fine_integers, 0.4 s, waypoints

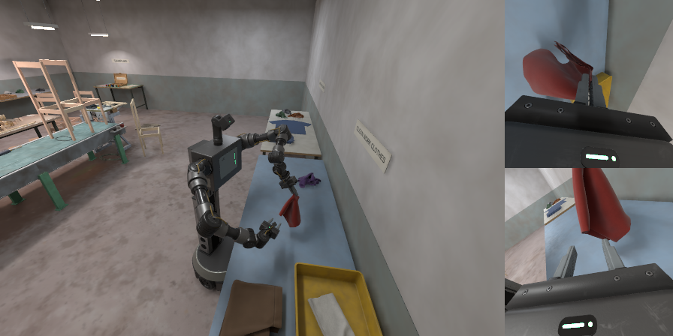R 567 -130 210, 2 98 -21, 98 -7 -21, 47. L 622 51 335, 62 0 -78, 78 -3 62, 4. Base. Camera 890 -1068 1180, -41 76 -50, 88 48 2
56666,-12961,21009,-14887,-11666,-9721,4733,62154,5135,33505,18677,18100,6505,399,0,0,0

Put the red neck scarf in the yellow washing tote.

56842,-10117,21179,-13750,-10433,-8614,4733,62152,5138,33503,18665,18090,6499,0,-20,-1,0
